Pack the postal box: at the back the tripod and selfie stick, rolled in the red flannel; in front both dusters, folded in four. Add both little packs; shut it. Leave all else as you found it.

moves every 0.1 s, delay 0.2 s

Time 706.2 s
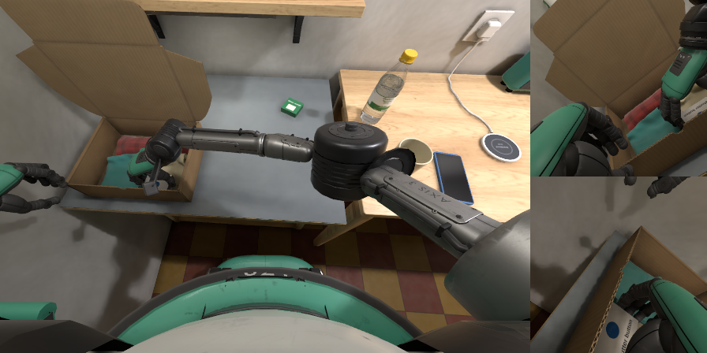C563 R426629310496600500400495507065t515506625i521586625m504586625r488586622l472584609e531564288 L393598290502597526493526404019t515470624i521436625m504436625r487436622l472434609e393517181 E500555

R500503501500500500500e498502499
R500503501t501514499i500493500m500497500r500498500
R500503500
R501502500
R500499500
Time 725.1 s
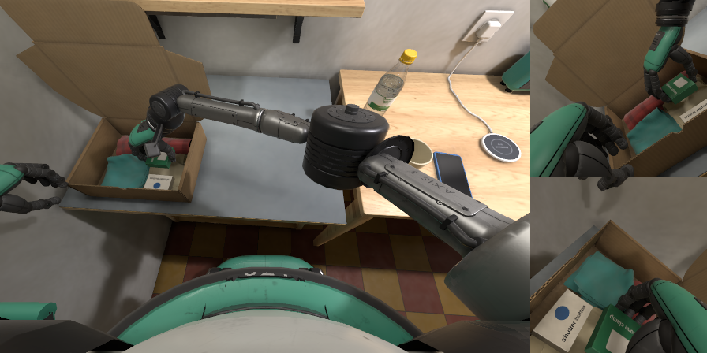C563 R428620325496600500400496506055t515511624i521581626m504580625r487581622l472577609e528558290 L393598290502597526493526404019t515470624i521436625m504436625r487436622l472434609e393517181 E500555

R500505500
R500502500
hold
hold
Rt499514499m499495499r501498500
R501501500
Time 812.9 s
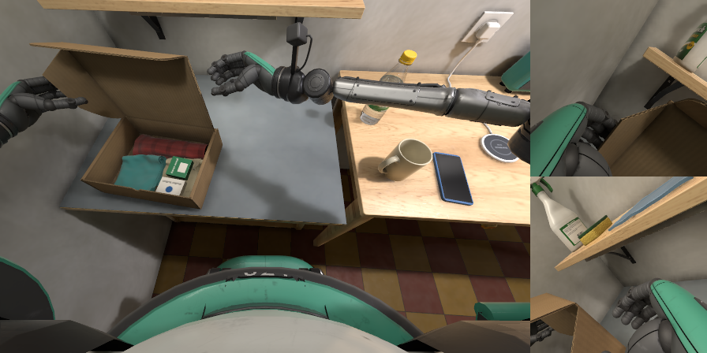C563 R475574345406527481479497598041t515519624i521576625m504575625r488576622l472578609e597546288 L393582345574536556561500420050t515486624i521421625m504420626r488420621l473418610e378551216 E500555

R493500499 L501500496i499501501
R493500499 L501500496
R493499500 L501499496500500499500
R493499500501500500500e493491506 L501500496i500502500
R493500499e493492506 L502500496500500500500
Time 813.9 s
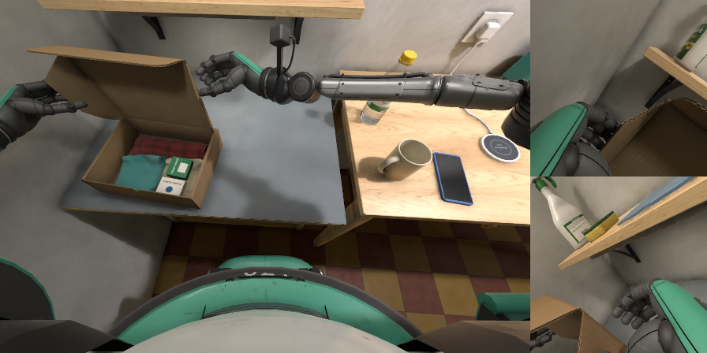C563 R468574345406527481479496598042t515518624i521576625m504575625r488576622l472578609e591541293 L394582342574536557562500421051t515486624i521420626m504420626r488420621l473418610e378550213 E500555

R493500500t500500501e493496504 L505500498
R492499499e493496504 L506500498i501504499
R492500499 L506499498
R493500499t500502500 L505499498i500504500
R493500499 L506499498
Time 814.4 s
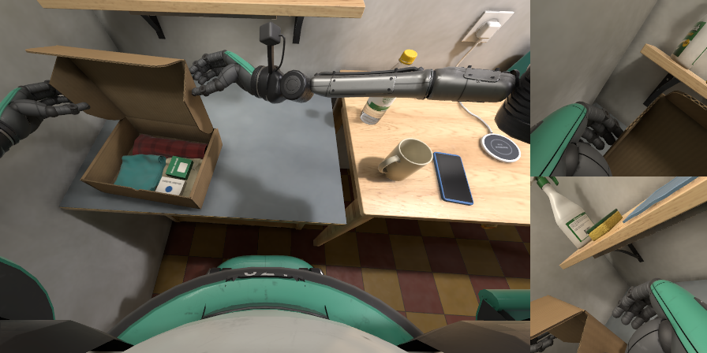C563 R464573345406527481479496598043t515517625i521576625m504575625r488576622l472578609e588539295 L396582341574536557562499421051t515486624i521420625m504420626r488420621l473418610e378549211 E500555

R493500499 L506499498
Li500505500
Rt501501500 L502499500
hold
Li500506500
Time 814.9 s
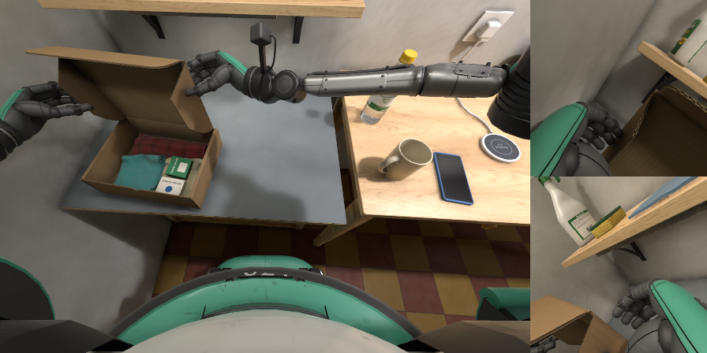C563 R462574345406527481479496598042t514518625i521576625m504575625r488576622l472578609e585539296 L398582340573536558562499421051t515486624i521419625m504420626r488420621l473418610e378548211 E500555

R498500499 L501500499
R497500496502500499500t502501500 L501501497
R497501493505500499500 L501502495
R496501491506501499500 L501503493i501506500
R496501490506501499500 L501503493
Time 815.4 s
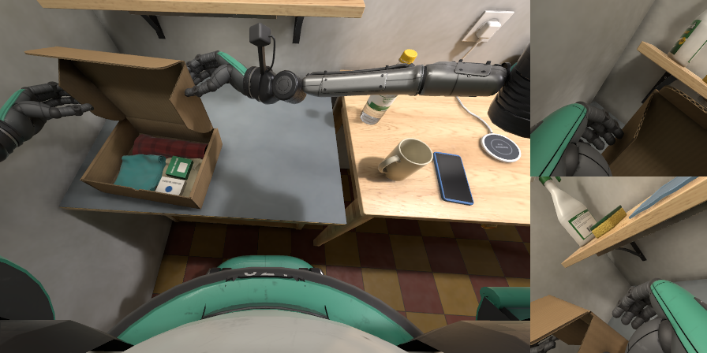C563 R461574344406528481479495598042t514518625i521576625m504575625r488576622l472578609e585538296 L398582340573536558562500421051t515486624i521420626m504420626r488420621l473418610e378548210 E500555

R496502491506500499500 L501503493501501500500
R496502491506500499500t501501500 L501503493
R497502491506500499500 L501503493i500506499
R498502491506500499500 L500504493
R498503490505500499500 L500504493i499505499
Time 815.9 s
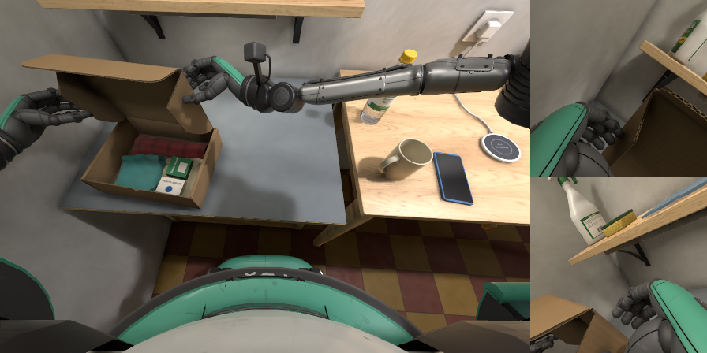C563 R460575340406532485479485597041t516519624i521576625m504575625r488576622l472578609e584535297 L398584336573535558562500421050t515486624i522421626m504420626r488420621l473418610e381552206 E500555

R498503491505500499500t500500499 L500504493
R497503491506500499500t500499500i500499500 L499504493i499503500
R497503491506500499500 L499504494i500502500
R498503491506500499500 L499504494i500501500
R498503490506500499500t500499500i500498500 L499505494
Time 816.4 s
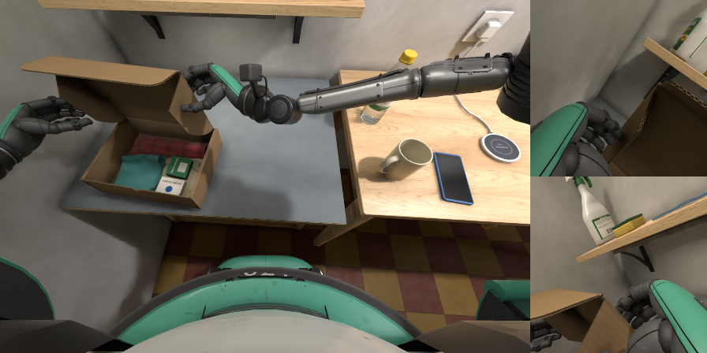C563 R459576336407535488479475595041t516519624i521576625m504575625r488576622l472578609e583534298 L398586332574535558562500421049t515486624i521423625m504420626r488420621l473418610e383555203 E500555

R497503490506500499500 L499505494i500501500
R497504491506500499500 L499505494i500500499
R497504491506500499500t500499500i500497500 L500505494i500499500
R497504490506500499500 L500505494
R498505491506500499500e496500501 L500505494
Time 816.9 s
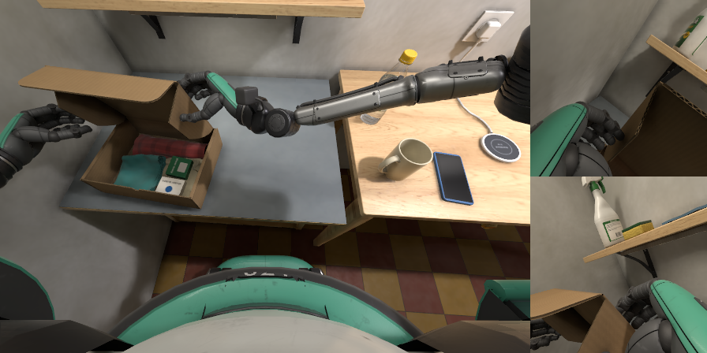C563 R458578332408537493479465591043t515518624i521576625m504575625r488576622l472578609e582534298 L397588329574535558561501421049t515486624i521423625m504420626r488420621l473418610e386558200 E500555

R498505491506499499500t500500501e496500501 L499505495
R497505491506499498500i499497500 L499505495i501500500
R497505492505500499500t499501501 L499505495
R498504494i499496499 L500503497
Li500501500
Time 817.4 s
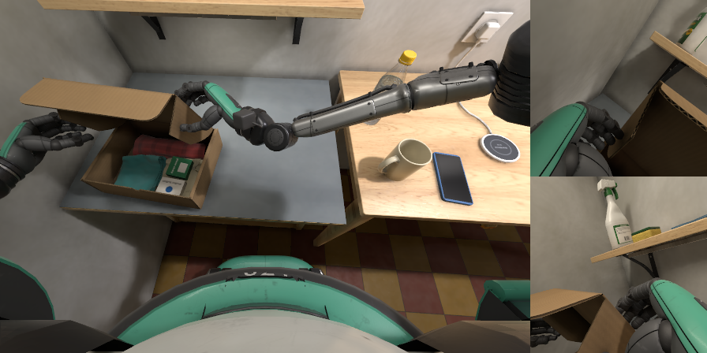C563 R458580328408540497478456587043t515518625i521576626m504575625r488576622l472578609e580534298 L397591326574535558561501421050t515486624i521421625m504420626r488420621l473418610e388561198 E500555

Ri500496499
hold
Rt500501499
hold
R499502497502500499500 L500501499
R499504495503500499500 L500503498i500500501
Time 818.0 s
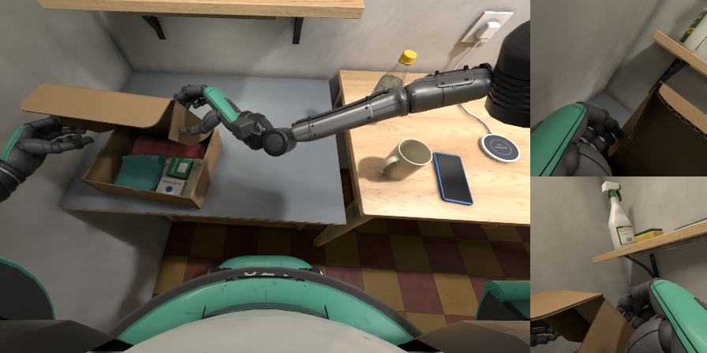C563 R458581326408540498478454586042t515518625i521576625m504575625r488576622l472578609e580535299 L396592325574535558561501421050t515486624i521421625m504420626r488420621l473418610e389561197 E500555

R499505494503499499500i501496500 L499503498
R499505494504499499500 L499503498499500500500
R499505495504500499500 L500504497
R499505494504500499500t500501500i500495500 L500504497
R499505494503500499500 L500503498
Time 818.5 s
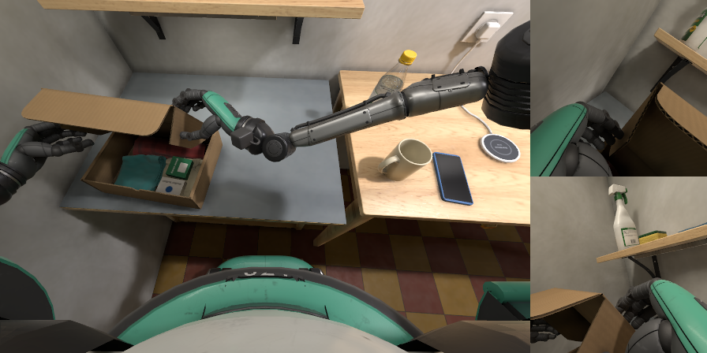C563 R457583324409542500477449583043t515518624i522576626m504575625r488576622l472578609e579536299 L396594324574536557562500421050t515486624i521421626m504420626r488420621l473418610e390562196 E500555

R499505495503499499500 L499503498i500501499e500500499
R499505495504499499500i499495499 L499504498
R499505495504500499500t500502500i499494499 L500504498i501501499
R499505495504500499500 L500503498
R499506494504500499500 L500504497
